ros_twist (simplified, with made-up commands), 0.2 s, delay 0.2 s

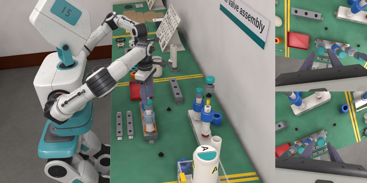R 435 -100 251, 0 0 -100, -50 -87 0, 56. L 430 110 251, 0 0 -100, 34 -94 0, 56. Base. Camera 394 -1103 994, 0 82 -57, 99 -5 -8

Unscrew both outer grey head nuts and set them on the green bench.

right_twist: {linear: {x: 0.001, y: -0.002, z: -0.088}, angular: {x: 0.00, y: 0.00, z: 0.00}}
right_gripper: {position: 0.056}
left_twist: {linear: {x: 0.000, y: -0.001, z: -0.088}, angular: {x: 0.00, y: 0.00, z: 0.00}}
left_gripper: {position: 0.056}
cmd_vel: {linear: {x: 0.000, y: 0.000}, angular: {z: 0.00}}
